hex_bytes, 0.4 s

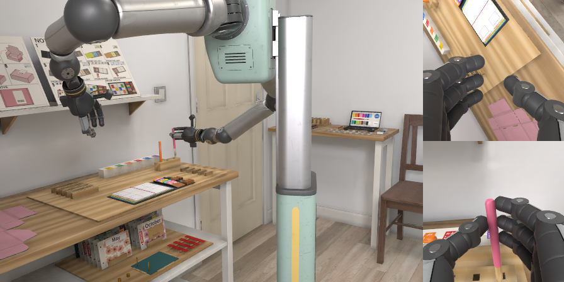R -189 329 1954, -78 5 62, 62 1 78, 7, tips 0 -14 145, 23 10 147, 0 11 146, -23 11 147. L -368 180 1232, 7 79 61, 5 60 -80, 22, tips 0 21 145, 23 -19 146, 0 -19 146, -23 -19 147. Base. Camera 1300, -1 19 98, 100 3 0

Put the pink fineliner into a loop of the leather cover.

82167F6E9801503801FFF800800800800800800800800800800800800800800800800800800D24800800800800800800800800800800800800800800800
